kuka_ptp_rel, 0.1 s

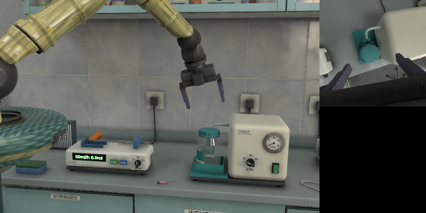R joints -41 48 8 78 -10 35 142, 532 468 274, 25 24 -94, 97 -3 25, 110. Torso joints 868. Camera 567 -716 472, -16 97 -18, 99 16 0

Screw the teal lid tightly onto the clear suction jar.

PTP_REL {A1 -1.49, A2 -3.37, A3 -2.40, A4 7.47, A5 -0.73, A6 -9.51, A7 1.63}
